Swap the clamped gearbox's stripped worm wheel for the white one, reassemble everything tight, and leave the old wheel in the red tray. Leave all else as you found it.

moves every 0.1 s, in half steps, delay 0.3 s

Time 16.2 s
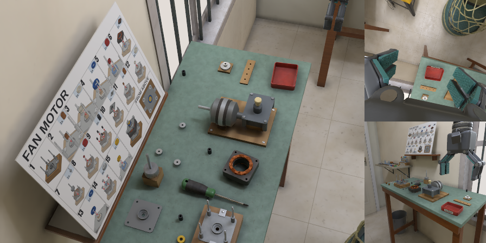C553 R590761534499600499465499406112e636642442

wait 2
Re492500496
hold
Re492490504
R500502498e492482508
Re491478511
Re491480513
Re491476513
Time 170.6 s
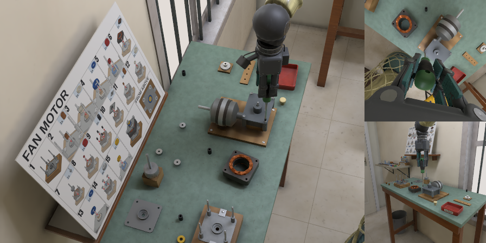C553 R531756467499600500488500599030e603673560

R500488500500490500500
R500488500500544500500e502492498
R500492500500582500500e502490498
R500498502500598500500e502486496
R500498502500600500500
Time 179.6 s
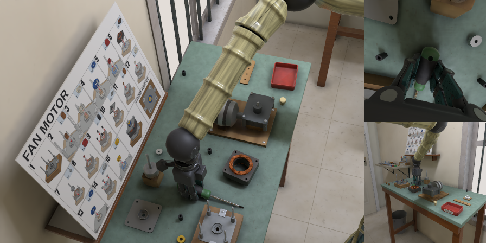C553 R475811421501600499540501592030e550701498

hold
hold
hold
hold
hold
R500470500e502486506
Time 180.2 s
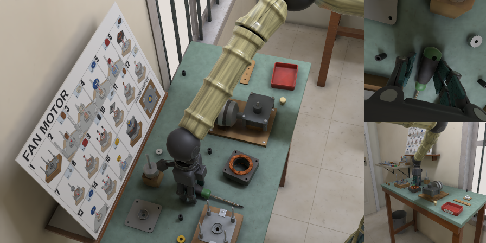C553 R475811421501600499540501592051e550701498

R502442502500502500466e507468514
R513438519500510500500e514454527
R528450538500524500500e523454547
R544456566500542500500e536448570
R559458587500556500500e547442583
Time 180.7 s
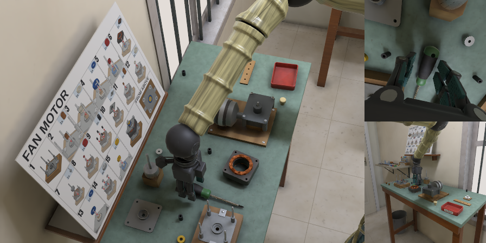C553 R475805421500600499540501592051e551697500

R568456598500562498500e557436589
R570456600500564498500e563440589
R568458600500564498500e567444584
R568460600502562498500e571446578
R570464602502564498500e577450578
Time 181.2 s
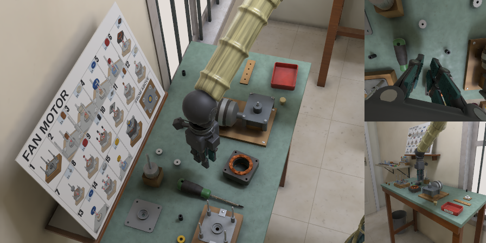C553 R487792440499600499573501569018e562682518

R572472602500564498500e580458576
R572478602500564498500e584464573
R572486602500562498500e586470569
R565498594500558498500e578480560
R555514579502552498500e561496549
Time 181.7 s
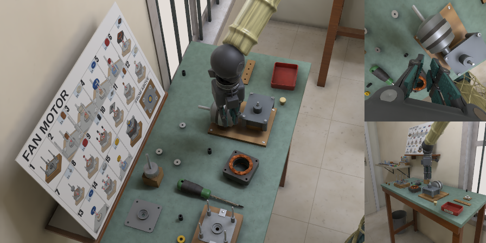C553 R506782467498600499599502516018e582667540

R535542552502536496500e526514527
R517560525500518498500e498522508
R504554508e486522499
R502536500e486518497
R502514498e492510496
